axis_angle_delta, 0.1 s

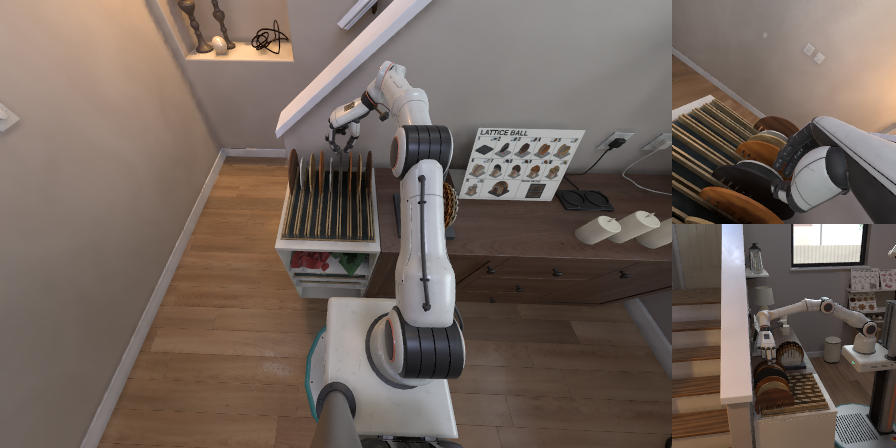R 763 157 213, 0 5 -100, 0 100 5, 13, tips 22 49 176, 34 83 178, 9 83 177, -14 57 94, -31 55 85. Base. Camera 13 159 811, 54 2 -84, 3 -100 0

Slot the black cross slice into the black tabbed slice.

position: 0.3 0.0 -1.2; rotation: 0.79 -0.58 -0.18 0.1; gripper: 1.3; thumb: 0.0 -0.1 0.0; index: 0.0 0.0 0.0; ring: 0.0 0.0 0.0; little: 0.1 0.0 -0.1
base: 0.0 0.0 0.0
